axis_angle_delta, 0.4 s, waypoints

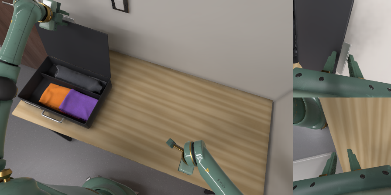R 394 -314 993, 1 0 -100, 100 0 1, 30. L 753 381 1185, 65 -1 -76, 76 -1 65, 32. Base. Camera 242 -190 1838, 39 13 -91, 36 -93 2

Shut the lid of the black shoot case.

right position: 0.1 0.0 -0.1; rotation: 0.09 0.99 -0.11 0.1
left position: 0.0 0.1 -0.4; rotation: -0.01 0.20 0.98 0.5
base: 0.0 0.0 0.0
